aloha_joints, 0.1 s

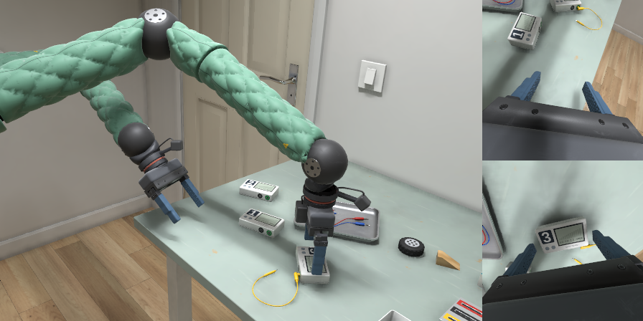R joints 111 13 110 89 -112 -67 -42, 578 -870 48, 0 0 -100, -78 -63 0, 110. L joints 93 -14 -100 93 -118 39 -138, 503 -565 59, 10 -73 -68, -99 -14 0, 82. Torso joints 526. Camera -114 -1221 592, 71 57 -41, 64 -77 3
[1.620, -0.252, -1.737, 1.630, -2.067, 0.681, -2.407, 0.75, 1.935, 0.227, 1.927, 1.546, -1.960, -1.163, -0.734, 1.00, 0.526]

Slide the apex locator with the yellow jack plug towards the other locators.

[1.620, -0.252, -1.737, 1.630, -2.067, 0.681, -2.407, 0.75, 1.913, 0.234, 1.944, 1.546, -1.940, -1.147, -0.743, 1.00, 0.526]
